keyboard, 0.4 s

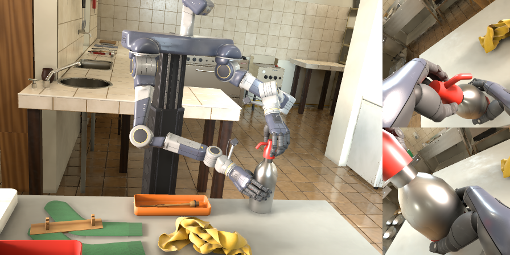R 352 607 1303, 92 38 7, 8 0 -100, 82, tips 16 -2 124, 21 94 125, 4 96 125, -13 96 121, -28 92 108. L 347 458 1301, 0 100 0, -28 0 96, 37, tips 16 -19 124, 21 -71 125, 4 -71 125, -12 -64 121, -28 -66 110. Base. Camera 703, 3 29 96, 99 -11 0

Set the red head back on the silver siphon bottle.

R> x15 L> a1 e20 x15
